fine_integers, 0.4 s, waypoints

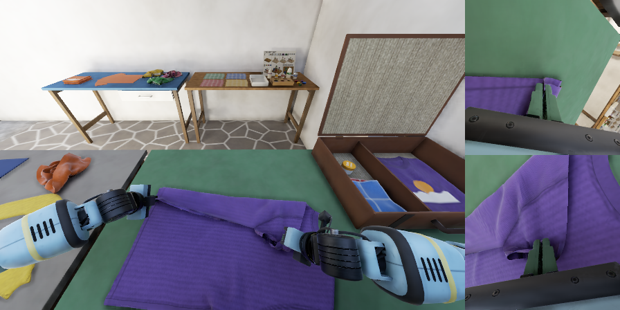R 367 -178 841, 46 16 -87, -27 -91 -31, 3. L 522 319 831, 61 -1 -79, 79 2 61, 3. Base. Head 0 41. Camera 168 0 1379, 75 0 -66, 0 -100 0
36701,-17806,84089,-27730,4953,-6420,298,52231,31856,83071,18228,18547,6120,268,0,0,0,1,7208

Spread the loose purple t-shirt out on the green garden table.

36677,-17823,84119,-27736,4944,-6418,1798,52252,31848,83089,18259,18579,6075,869,-21,0,0,1,7192
